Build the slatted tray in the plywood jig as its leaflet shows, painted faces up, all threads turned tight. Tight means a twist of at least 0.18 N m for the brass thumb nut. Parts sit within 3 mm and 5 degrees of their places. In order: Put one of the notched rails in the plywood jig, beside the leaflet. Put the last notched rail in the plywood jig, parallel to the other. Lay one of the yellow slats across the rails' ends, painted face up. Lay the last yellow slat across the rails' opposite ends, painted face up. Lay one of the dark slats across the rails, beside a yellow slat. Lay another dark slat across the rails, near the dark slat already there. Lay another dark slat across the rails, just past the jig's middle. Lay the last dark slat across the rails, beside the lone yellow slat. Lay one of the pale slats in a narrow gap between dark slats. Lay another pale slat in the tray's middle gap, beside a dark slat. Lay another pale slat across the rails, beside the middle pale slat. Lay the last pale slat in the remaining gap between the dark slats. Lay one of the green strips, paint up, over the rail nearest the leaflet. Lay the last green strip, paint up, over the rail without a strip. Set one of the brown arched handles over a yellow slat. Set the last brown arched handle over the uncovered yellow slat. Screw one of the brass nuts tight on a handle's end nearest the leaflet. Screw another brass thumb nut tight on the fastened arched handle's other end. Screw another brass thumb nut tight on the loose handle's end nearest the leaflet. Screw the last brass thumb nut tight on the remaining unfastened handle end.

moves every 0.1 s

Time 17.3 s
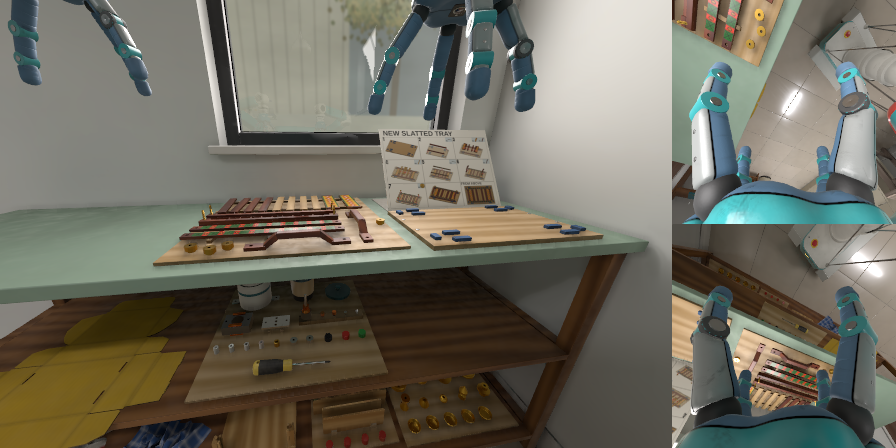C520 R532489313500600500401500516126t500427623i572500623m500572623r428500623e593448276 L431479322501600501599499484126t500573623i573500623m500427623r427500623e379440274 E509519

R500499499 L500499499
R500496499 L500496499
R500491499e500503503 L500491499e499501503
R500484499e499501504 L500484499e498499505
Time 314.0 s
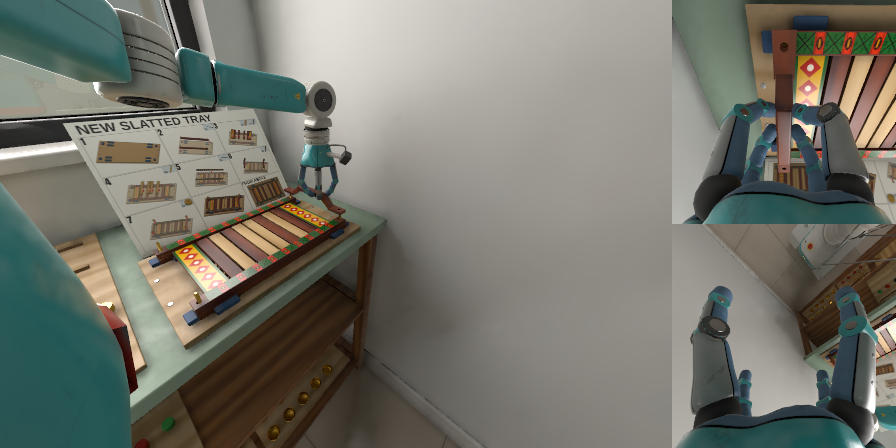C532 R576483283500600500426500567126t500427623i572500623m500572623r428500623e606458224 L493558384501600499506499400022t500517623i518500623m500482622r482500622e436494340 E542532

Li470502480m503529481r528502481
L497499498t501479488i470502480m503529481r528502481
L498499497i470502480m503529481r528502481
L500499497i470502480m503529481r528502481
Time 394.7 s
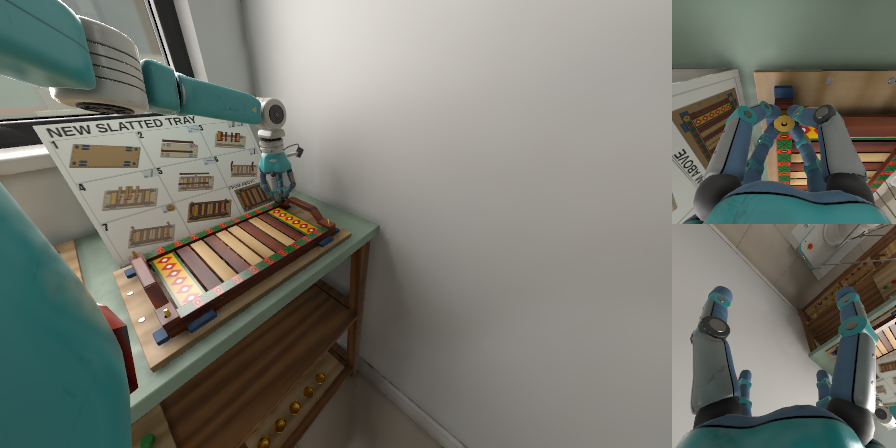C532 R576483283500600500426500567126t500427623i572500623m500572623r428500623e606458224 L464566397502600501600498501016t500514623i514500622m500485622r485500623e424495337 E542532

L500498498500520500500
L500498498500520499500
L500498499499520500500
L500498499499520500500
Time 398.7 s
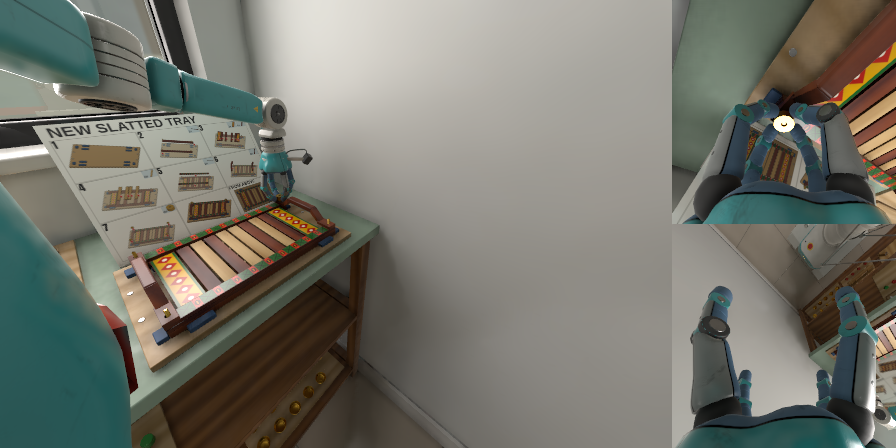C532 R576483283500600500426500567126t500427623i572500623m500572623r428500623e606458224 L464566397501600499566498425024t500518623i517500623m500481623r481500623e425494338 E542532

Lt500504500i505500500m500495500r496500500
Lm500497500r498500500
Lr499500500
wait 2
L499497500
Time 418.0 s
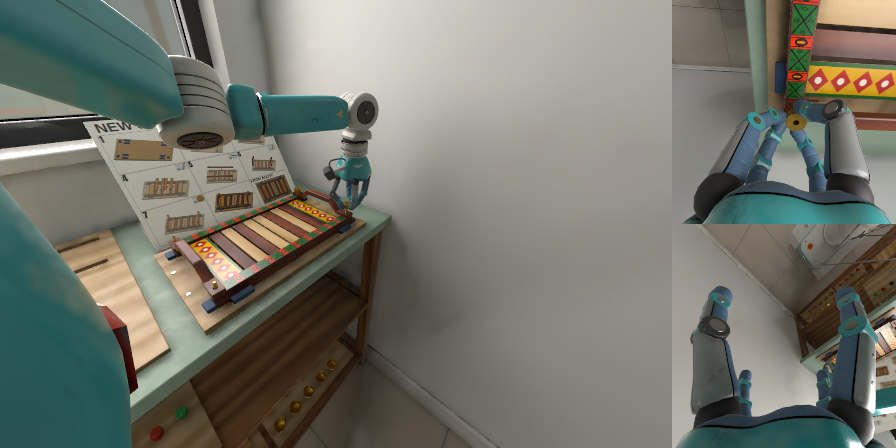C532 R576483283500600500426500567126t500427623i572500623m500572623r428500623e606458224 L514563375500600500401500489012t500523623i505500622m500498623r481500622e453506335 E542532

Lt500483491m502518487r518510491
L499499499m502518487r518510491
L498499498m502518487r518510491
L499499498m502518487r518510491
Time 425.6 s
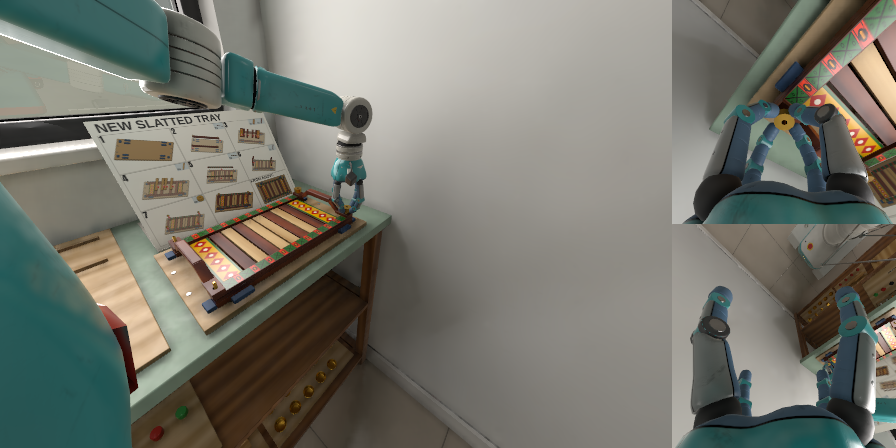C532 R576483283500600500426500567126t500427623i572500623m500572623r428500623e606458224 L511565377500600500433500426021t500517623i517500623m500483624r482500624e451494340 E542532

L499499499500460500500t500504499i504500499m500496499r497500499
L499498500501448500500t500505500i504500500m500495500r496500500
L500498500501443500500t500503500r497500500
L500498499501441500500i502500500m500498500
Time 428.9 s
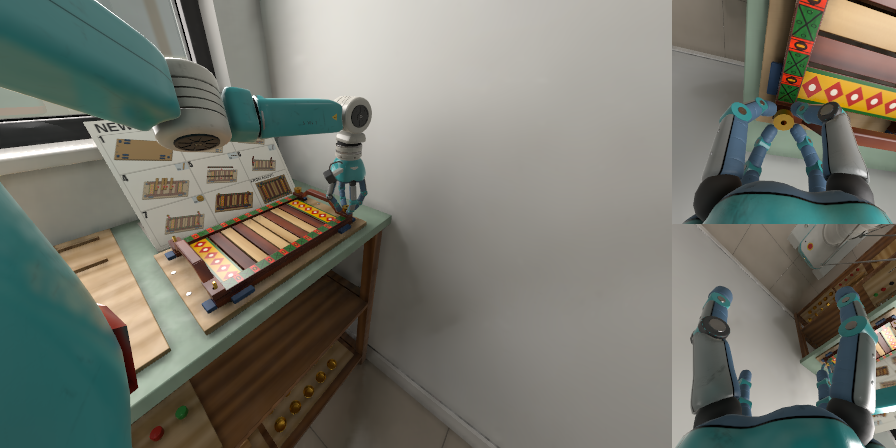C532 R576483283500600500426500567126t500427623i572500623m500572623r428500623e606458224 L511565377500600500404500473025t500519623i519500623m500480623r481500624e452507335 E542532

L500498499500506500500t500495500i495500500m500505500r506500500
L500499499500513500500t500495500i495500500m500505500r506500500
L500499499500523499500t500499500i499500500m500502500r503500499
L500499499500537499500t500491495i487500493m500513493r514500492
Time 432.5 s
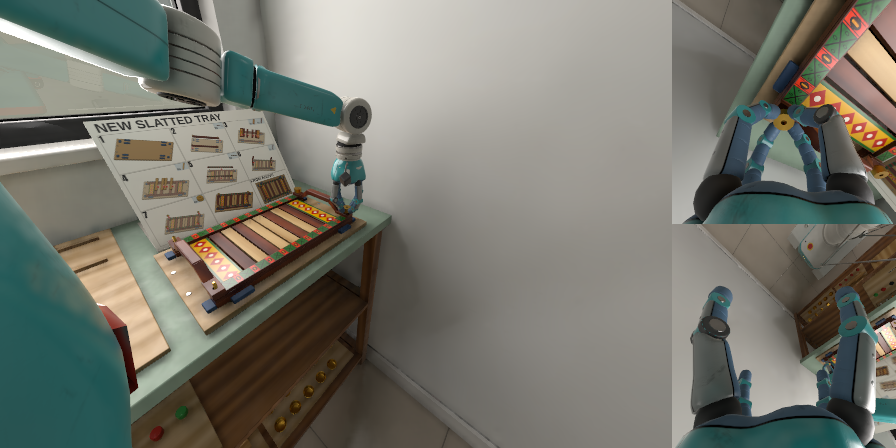C532 R576483283500600500426500567126t500427623i572500623m500572623r428500623e606458224 L511565377500600500421500438016t500515623i515500622m500485623r485500623e451493340 E542532

L499498499500497500500t500488494i484501492m500516492r517501491e500504499
L499498499500493500500t500496498i494500497m500506497r506500497
L499498499500484500500t500501500i501500500m500499500r499500500
L500499500501474500500t500502500i502500500m500498500r498500500
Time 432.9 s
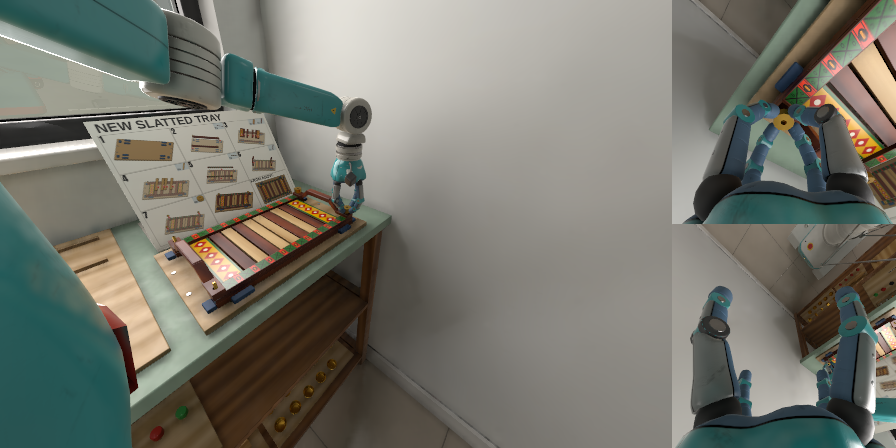C532 R576483283500600500426500567126t500427623i572500623m500572623r428500623e606458224 L511565377500600500433500426020t500516623i517500623m500483623r483500623e451494340 E542532

L500499500501460500500t500503500i503500500m500497500r497500500
L499498499501448500500t500504500i504500500m500496500r496500500
L499498499500442500500
L499498500500441500500i502500500r497500500
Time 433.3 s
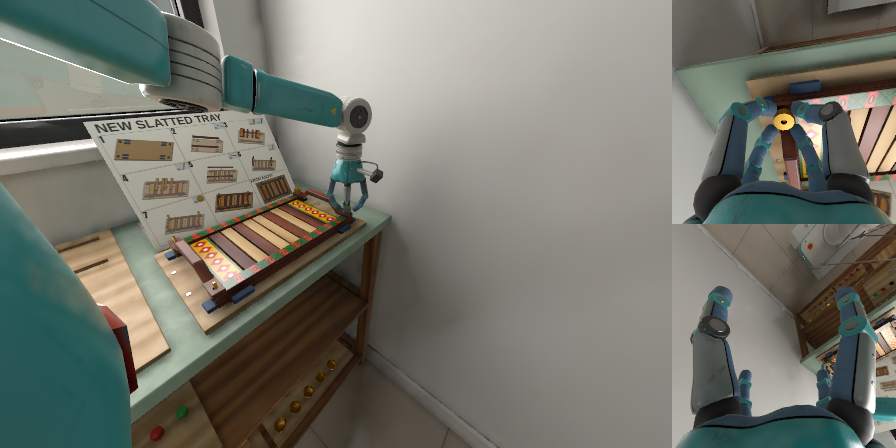C532 R576483283500600500426500567126t500427623i572500623m500572623r428500623e606458224 L511565377500600500503500400027t500520623i520500623m500480623r480500623e451495340 E542532

L500498499501441501500t500501500i501500500
L500498499501441501500t500501500i501500500
L500499499501441500500
L499499499501441500500m500499500
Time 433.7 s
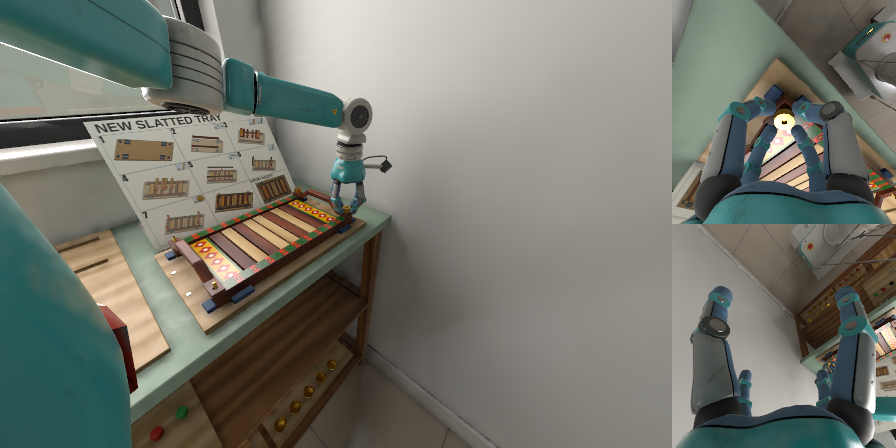C532 R576483283500600500426500567126t500427623i572500623m500572623r428500623e606458224 L511565377499600500578500438029t500521623i521500623m500479623r479500623e451496339 E542532

L499498499501442500500
L500498499501442500500
L500499499500441500500e500508497
L499499499500441500500
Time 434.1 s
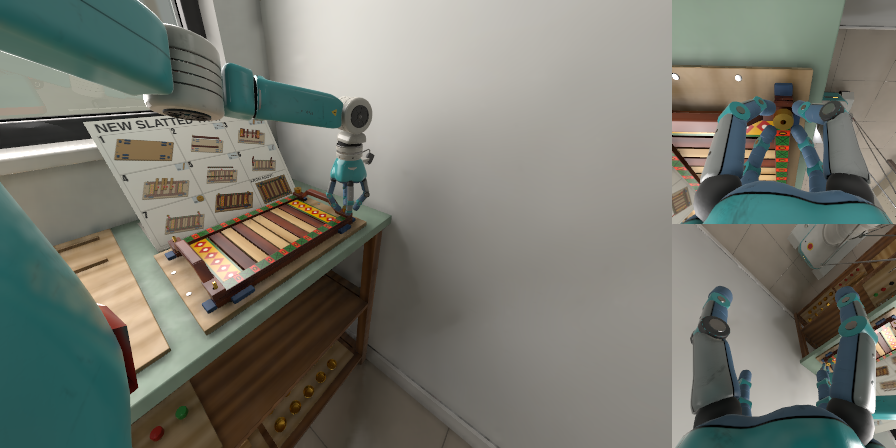C532 R576483283500600500426500567126t500427623i572500623m500572623r428500623e606458224 L511565377500600500600500508030t500521623i521500623m500478623r478500623e451498339 E542532

L499499499501441500500
L500498500501441501500
L500498499501441501500
L499498499501441500500
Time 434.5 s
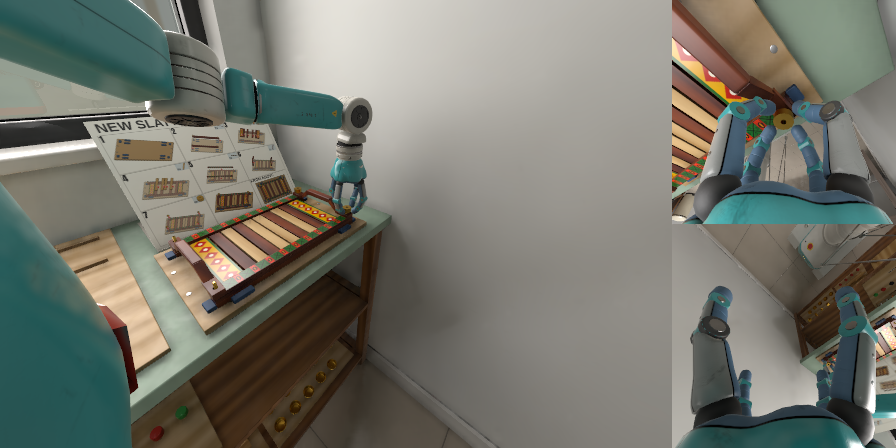C532 R576483283500600500426500567126t500427623i572500623m500572623r428500623e606458224 L511565377500600500558500581030t500521623i521500623m500478623r478500623e451500338 E542532

L499498499501441500500
L499499500500441500500
L500499500500441500500
L500499499501441501500
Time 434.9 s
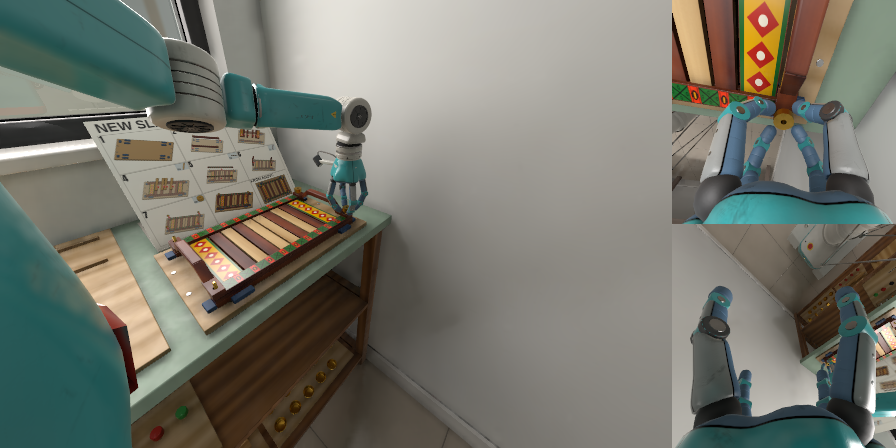C532 R576483283500600500426500567126t500427623i572500623m500572623r428500623e606458224 L511565377501600500476501597030t500521623i521500623m500478623r478500623e451501337 E542532

L499498499501441501500
L499498499501442500500e501509496
L499499499501442500500
L500499499500441500500
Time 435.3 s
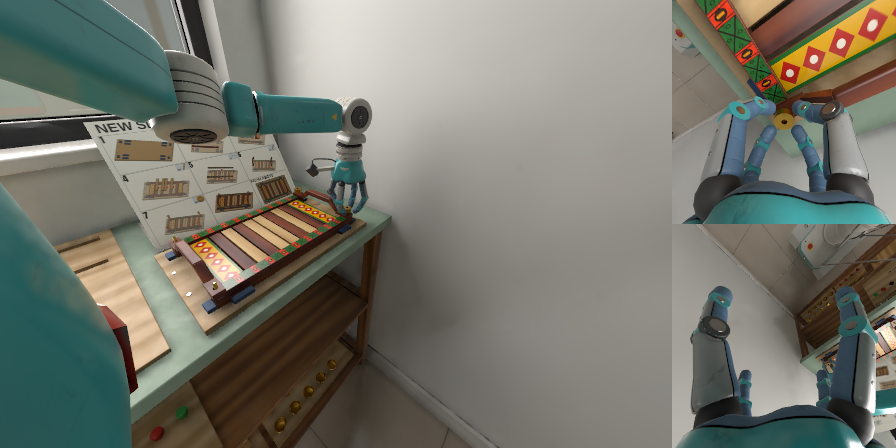C532 R576483283500600500426500567126t500427623i572500623m500572623r428500623e606458224 L511565377500600500406500535030t500521623i521500623m500478623r478500623e451505336 E542532

L499498500500441500500
L500498499501445500500
L500499499501465500500
L499499499500487500500
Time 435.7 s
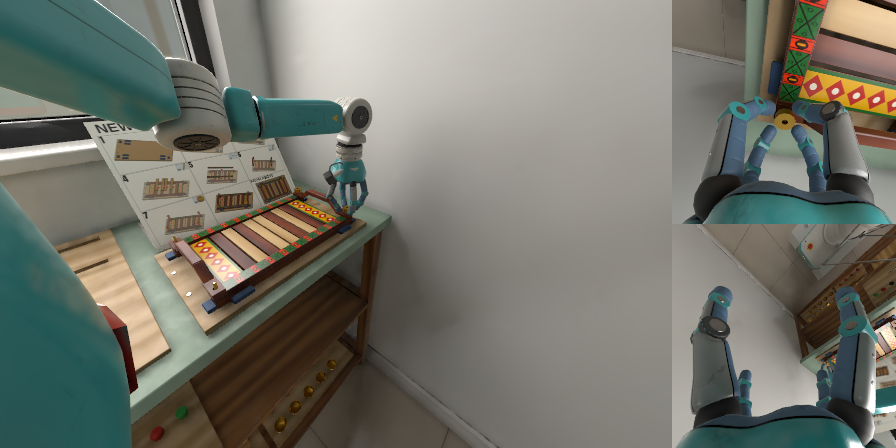C532 R576483283500600500426500567126t500427623i572500623m500572623r428500623e606458224 L511565377500600501404500472030t500521623i521500623m500478623r478500623e451507335 E542532

hold
hold
L499498500500501500500t500496500i496500500m500504500r505500500
L500498499500502500500t500495500m500505500r506500500
L500498499500503500500t500495500i495500500m500505500r506500500
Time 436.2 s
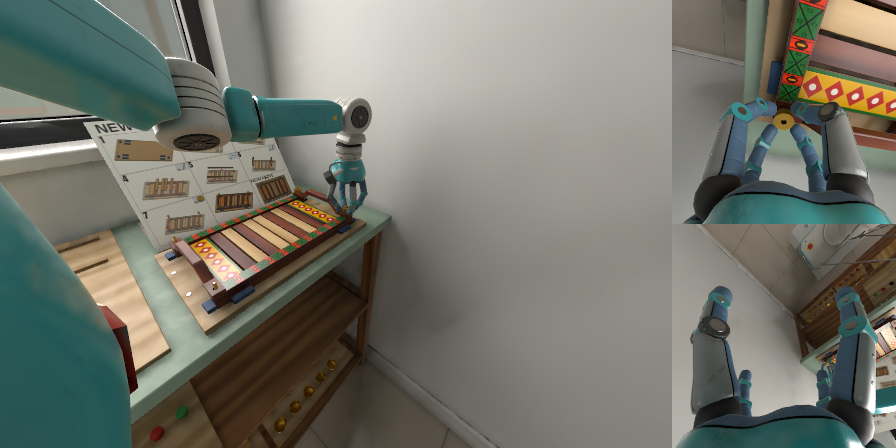C532 R576483283500600500426500567126t500427623i572500623m500572623r428500623e606458224 L511565377500600500404500473024t500518623i519500623m500481623r481500624e452507335 E542532

L500499499500506500500t500495500i495500500m500505500r506500500
L499499500500514500500t500498500i495500500m500505500r501500499
L500498499500523500500i499500499m500502499r503500498
L500499499500537500500t500490495i487500493m500513493r515500492
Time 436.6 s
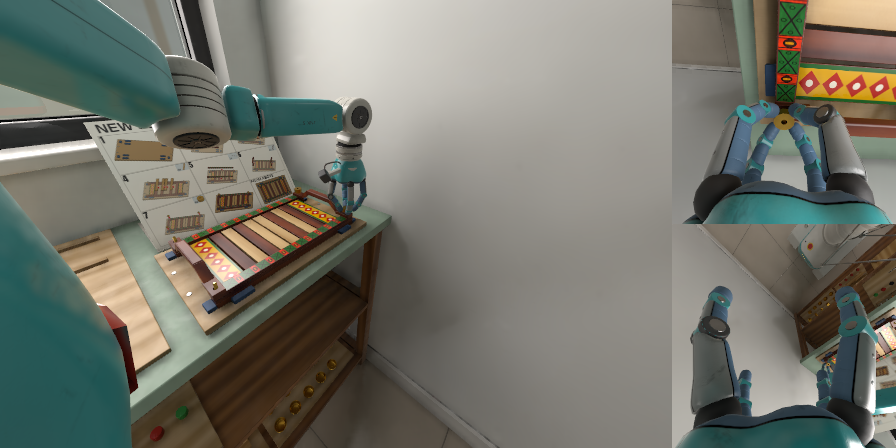C532 R576483283500600500426500567126t500427623i572500623m500572623r428500623e606458224 L511565377500600500400500493020t500517624i516500624m500483624r483500624e451506335 E542532

L500499500500548500500t500484491i479500487m500522487r525500486
L500498500499553499500t500483490i478500487m500522486r525500486
L500498499499555499500t500484491m500521487r523500486
L500498499500555499500r522500487
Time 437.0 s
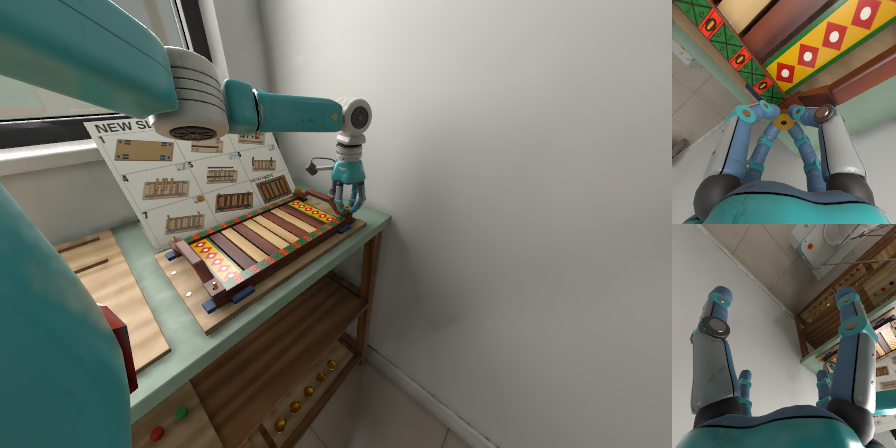C532 R576483283500600500426500567126t500427623i572500623m500572623r428500623e606458224 L511565377500600500422500563016t500515623i515500622m500485622r485500623e451503336 E542532

L500498499500555500500
L500498499500555500500
L500498499499555500500
L500498499499555499500
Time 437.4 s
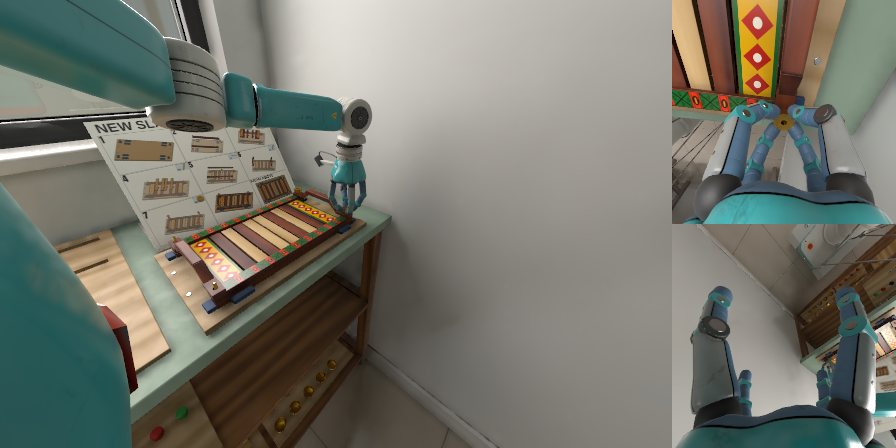C532 R576483283500600500426500567126t500427623i572500623m500572623r428500623e606458224 L511565377500600500492500600016t500515623i515500622m500485622r485500623e451501337 E542532

L499498499499555499500e500499501
L499498499500555500500
L500499499500555500500
L500498499499555500500
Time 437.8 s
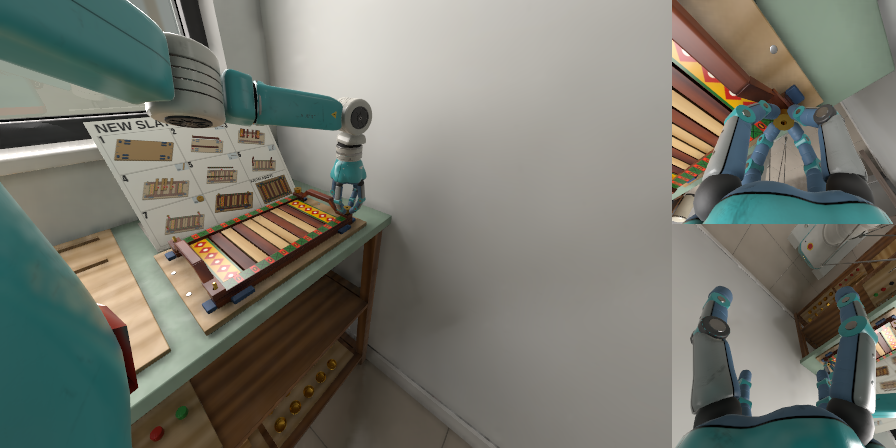C532 R576483283500600500426500567126t500427623i572500623m500572623r428500623e606458224 L511565377500600500566500575016t500515623i515500622m500485623r485500623e451500338 E542532

L499498499499555499500
L499499499500555499500
L499498499500555500500
L500498499500555500500
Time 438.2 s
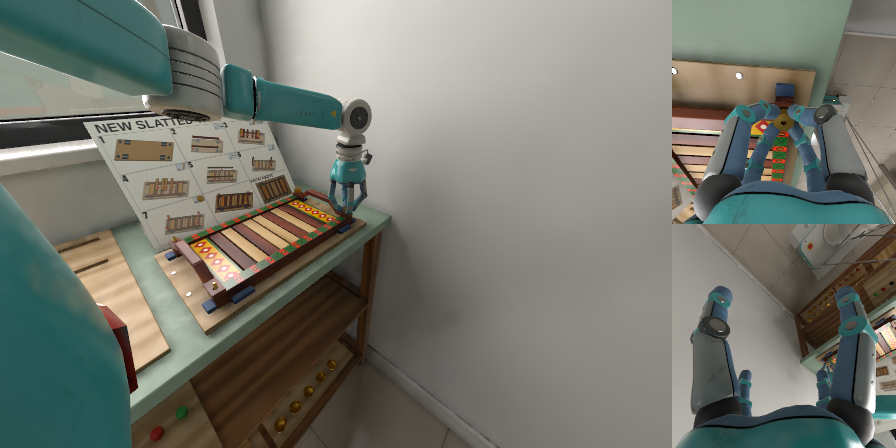C532 R576483283500600500426500567126t500427623i572500623m500572623r428500623e606458224 L511565377500600500600500503016t500515623i515500622m500485623r485500623e451498339 E542532

L500498499499554500500
L499498499499555500500
L499498499499555500500
L500498499499555499500
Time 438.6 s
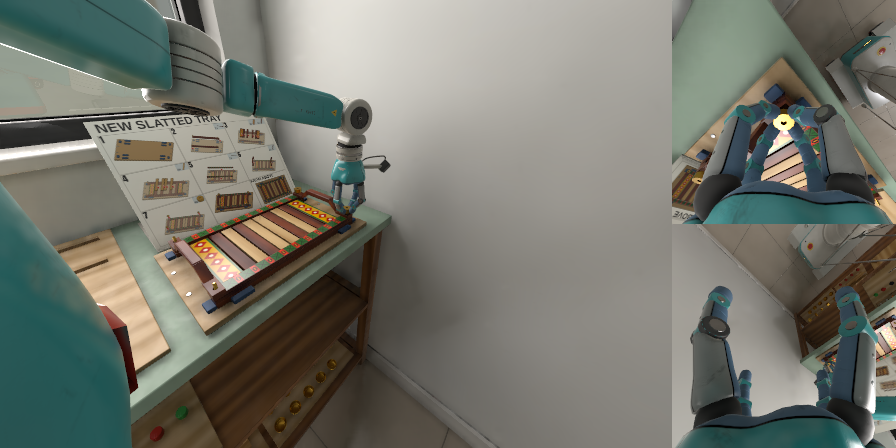C532 R576483283500600500426500567126t500427623i572500623m500572623r428500623e606458224 L511565377499600500572500430017t500515623i515500622m500485623r485500623e451496339 E542532

L500498499500555499500
L499498499500555500500
L500498499500555500500
L500498500499555500500e500501499
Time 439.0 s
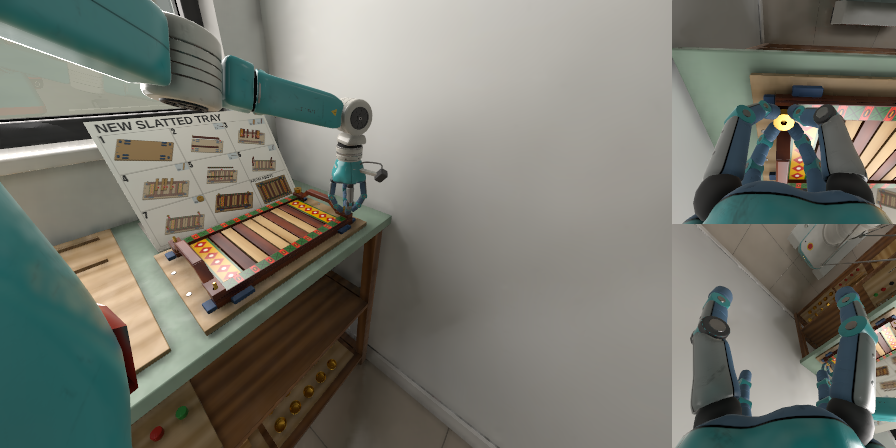C532 R576483283500600500426500567126t500427623i572500623m500572623r428500623e606458224 L511566377500600500499500400016t500515623i515500622m500485623r485500623e451494340 E542532

L499498500499555500500
L500498499499554500500
L500498499500551499500
L500498499500533499500
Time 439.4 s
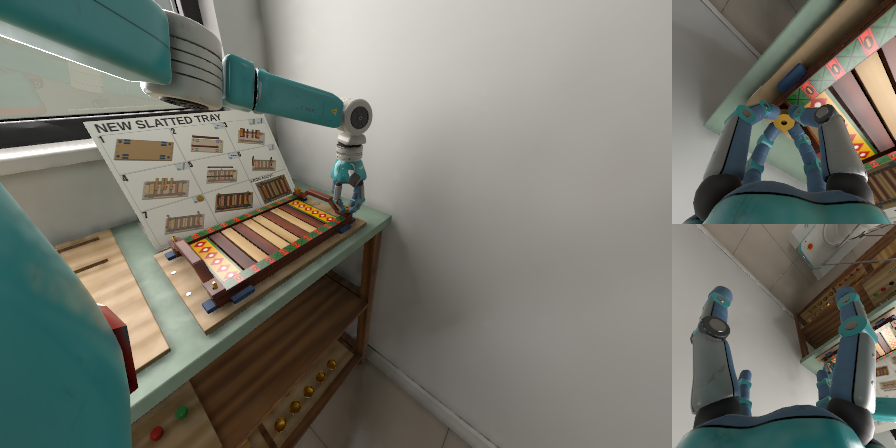C532 R576483283500600500426500567126t500427623i572500623m500572623r428500623e606458224 L511565377500600500429500430016t500515623i515500622m500485622r485500623e451494340 E542532

Lt500483490i478501486m500522486r524501486
Lt500484491i479501488m500521488r522501487
hold
Lt500488493i484500491m500516491r517500491
L500498499500497500500t500496498i494500497m500506497r506500497
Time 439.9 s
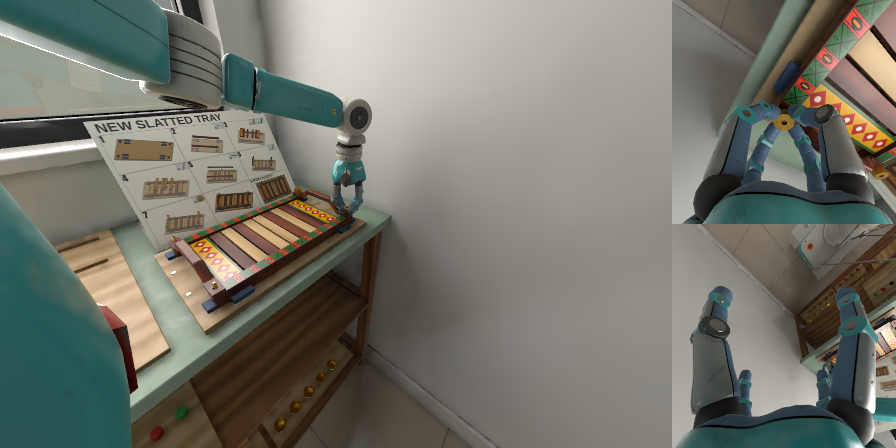C532 R576483283500600500426500567126t500427623i572500623m500572623r428500623e606458224 L511565377500600500422500438017t500515623i515500622m500485622r485500623e451494340 E542532

L500498499500493500500t500501500i501500500m500499500r499500500
L499498500500484500500t500502500i502500500m500498500r498500500
L499499500500474500500t500503500i503500500m500497500r498500500
L499499499501460500500t500503500i504500500m500496500r497500500
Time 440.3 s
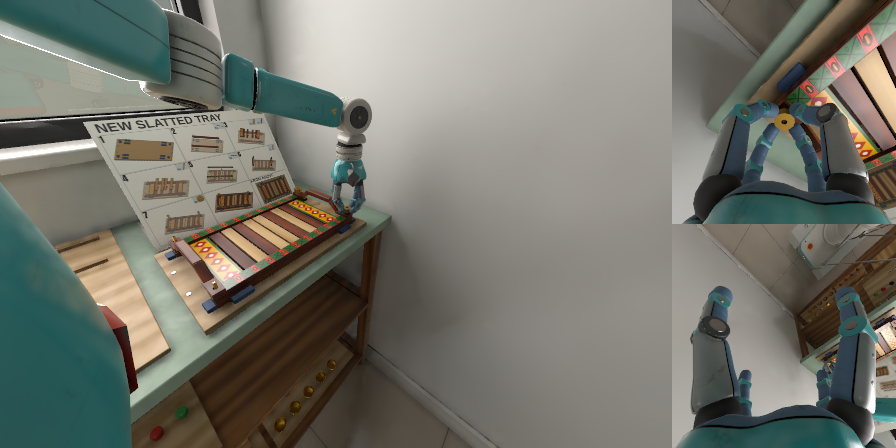C532 R576483283500600500426500567126t500427623i572500623m500572623r428500623e606458224 L511565377500600500438500422022t500518623i517500623m500483623r482500623e451494340 E542532

L499499499501448500500t500503500m500497500
L499498499501442500500i501500500
L499498500500441501500i501500500m500499500r498500500
L499498499500441501500t500501500i501500500m500499500
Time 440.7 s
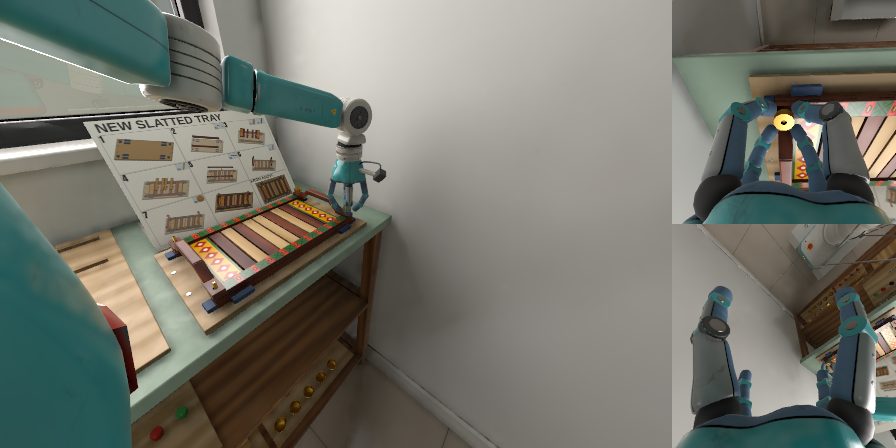C532 R576483283500600500426500567126t500427623i572500623m500572623r428500623e606458224 L511565377500600500514500401028t500521623i520500623m500480623r480500624e451495340 E542532

L499498499501441500500
L500498499501441500500
L499498500501441500500
L499499499501441500500
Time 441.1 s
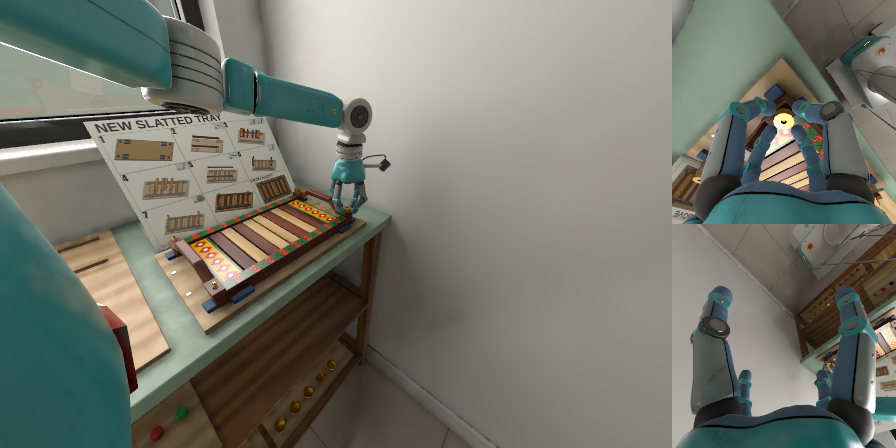C532 R576483283500600500426500567126t500427623i572500623m500572623r428500623e606458224 L511565377500600500585500447029t500521623i521500623m500479623r479500624e451496339 E542532

L500499499501441500500i501500501e500507498
L500499499500440500500
L499499499500440500500
L499498499501441501500
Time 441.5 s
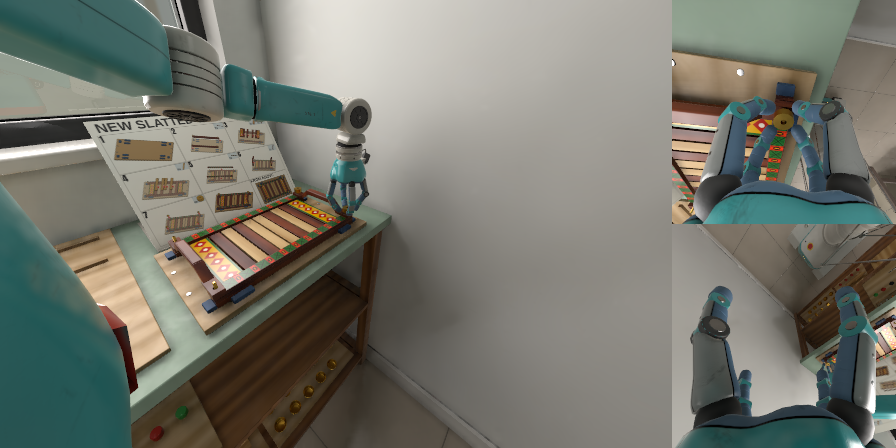C532 R576483283500600500426500567126t500427623i572500623m500572623r428500623e606458224 L511565377500600499595500531029t500521623i522500624m500479623r479500624e451498339 E542532

L499498499501441501500
L500498500501441500500
L500498500501441500500
L499499499500441500500
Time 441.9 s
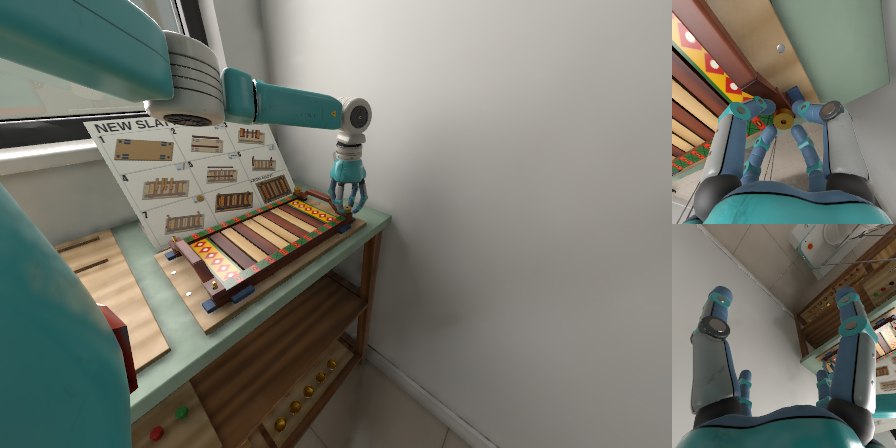C532 R576483283500600500426500567126t500427623i572500623m500572623r428500623e606458224 L511565377500600500548500588029t500521623i522500624m500479623r479500624e451500338 E542532

L499499499500441500500
L500499499501440501500e501509496
L500498499501440501500
L500499499501441500500
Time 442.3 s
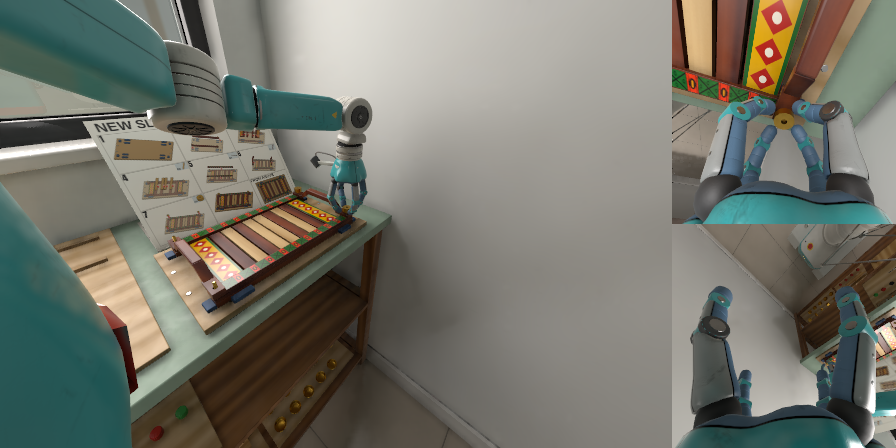C532 R576483283500600500426500567126t500427623i572500623m500572623r428500623e606458224 L511565377500600500453500588029t500521623i522500624m500479623r479500624e451502337 E542532

L499498500501441500500
L499498499500441500500
L499498499500441500500
L499499499501441501500
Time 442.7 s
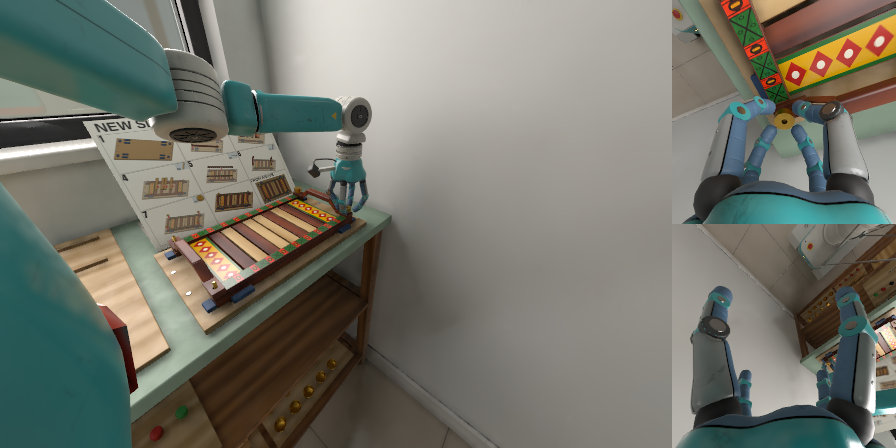C532 R576483283500600500426500567126t500427623i572500623m500572623r428500623e606458224 L511565377500600500402500521029t500521623i522500624m500479623r479500624e451505336 E542532

L500499499501444501500
L500499499500465500500
L499498500500487500500
L499498500
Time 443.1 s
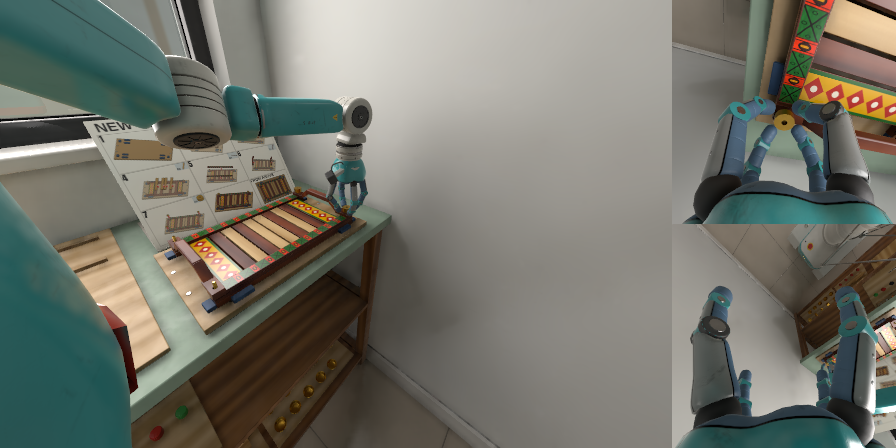C532 R576483283500600500426500567126t500427623i572500623m500572623r428500623e606458224 L511565377500600500405500469029t500521623i522500624m500479623r479500624e452506335 E542532

hold
Lt500495500i495500500m500503501r505500500
L500498499500501499500i494500500m500504501r506500500
L500498499500502499500t500495500i494500499m500505500r506500499
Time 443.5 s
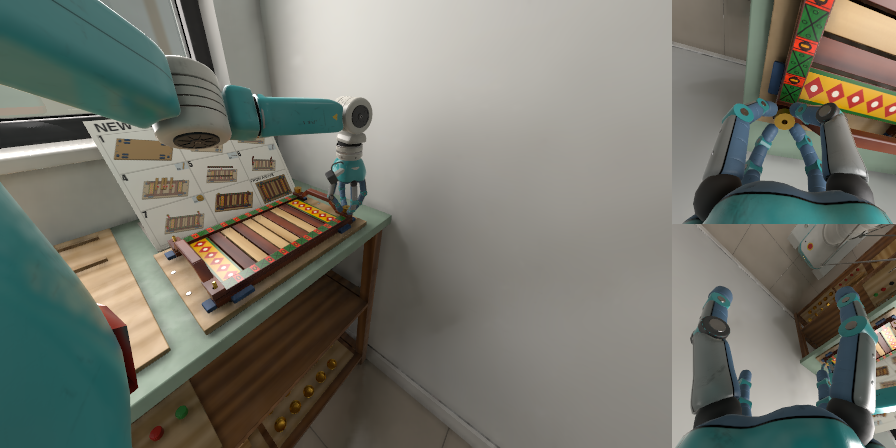C532 R576483283500600500426500567126t500427623i572500623m500572623r428500623e606458224 L511565377500600500405500469023t500518623i518500624m500481624r482500624e451506335 E542532

L499499499500503500500t500495499i493500499m500506499r506500499
L499499499500506500500t500499499i494500499m500506499r501500499
L499499499500514500500t500496498i494500497m500506497r507500497
L499499500500523500500t500488494i483500490m500517490r519500490
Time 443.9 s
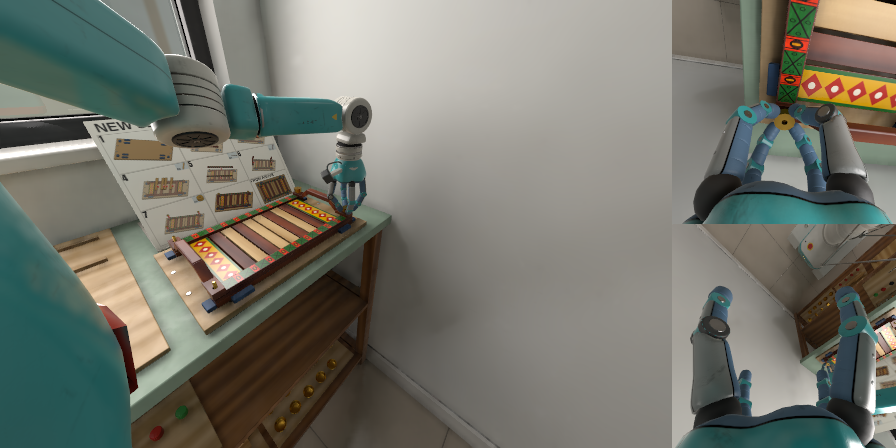C532 R576483283500600500426500567126t500427623i572500623m500572623r428500623e606458224 L511565377500600500401500484019t500516623i515500623m500484623r483500623e451506335 E542532

L499499500500537500500t500483491i478500486m500523486r525500485
L499498500500548500500m500522487
L500498499500554499500r523500487
L500498499499555499500t500485492
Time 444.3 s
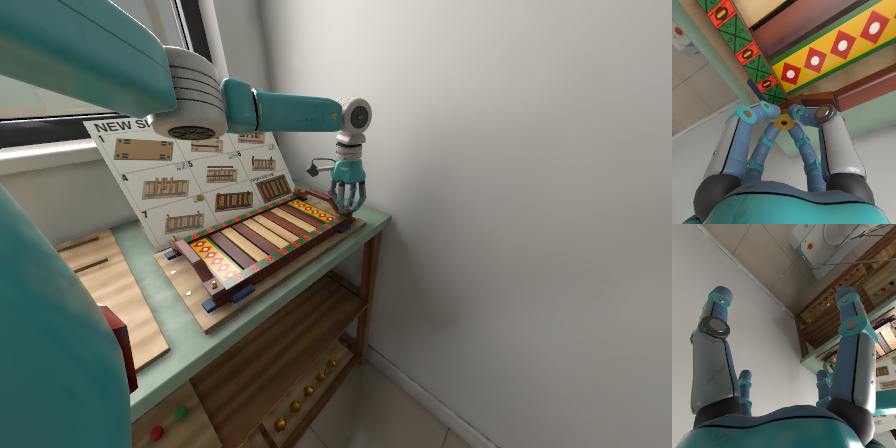C532 R576483283500600500426500567126t500427623i572500623m500572623r428500623e606458224 L511565377500600500415500552016t500515623i515500623m500485623r485500623e451504336 E542532

L500498499499555500500
L500498499500555500500
L500499499500555499500
L500499499499556499500
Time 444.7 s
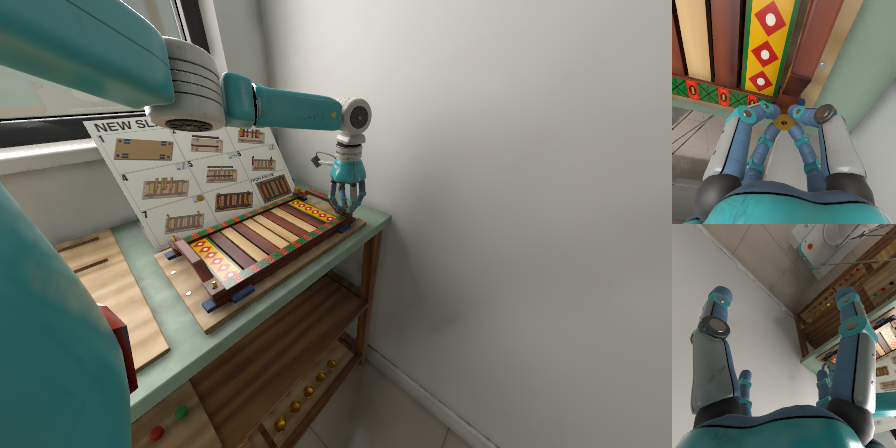C532 R576483283500600500426500567126t500427623i572500623m500572623r428500623e606458224 L511565377500600500479500598016t500515623i515500623m500485623r485500623e450501337 E542532

L500498499499556500500e501498500
L500499499500555500500
L500499499500555500500
L500498499499555500500t500483490i475500484m500524485r525500484
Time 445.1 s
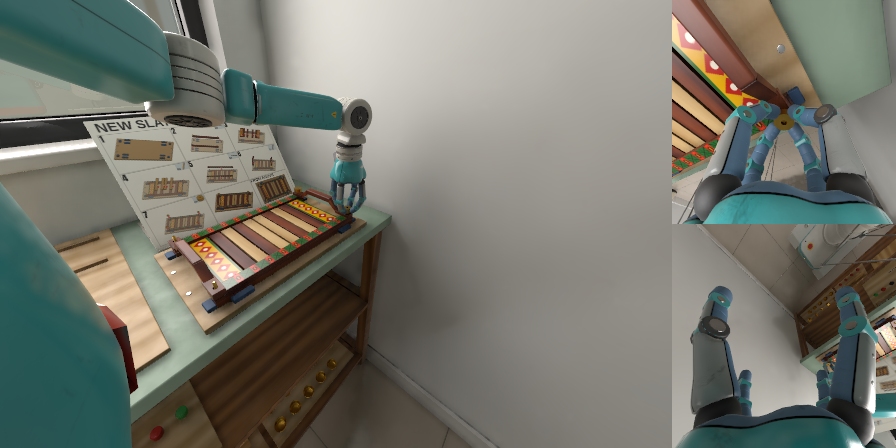C532 R576483283500600500426500567126t500427623i572500623m500572623r428500623e606458224 L511565377500600500557500582016t500515623i515500623m500485623r485500623e451500338 E542532

L500499499499555500500t500485492i478500487m500521488r522500487
L500499499499556499500
L499498499499555499500t500484491i477500485m500523486r524500485
L499499499500555500500t500482490i474500483m500526484r526500483
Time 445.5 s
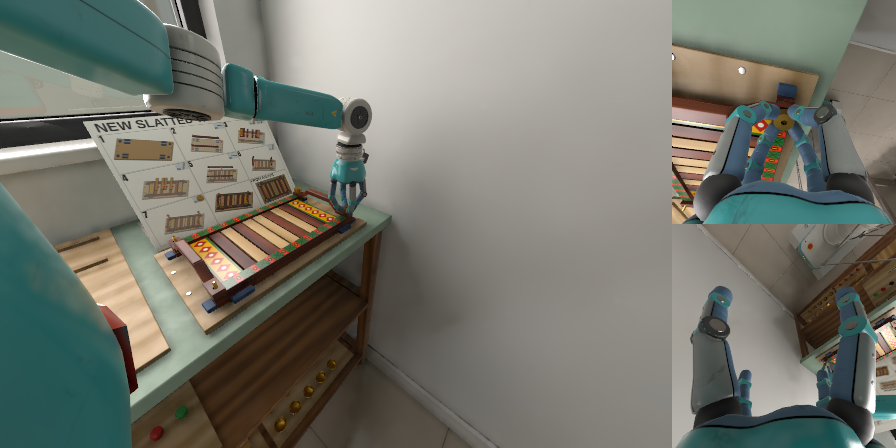C532 R576483283500600500426500567126t500427623i572500623m500572623r428500623e606458224 L511565377500600500599500516016t500515623i515500623m500485623r485500623e451498339 E542532

L499499499500555500500t500484491i476500485m500524486r525500485
L499498499499555500500t500485492i478500487m500521487r522500486
L499498499499555500500
L499499499499556499500
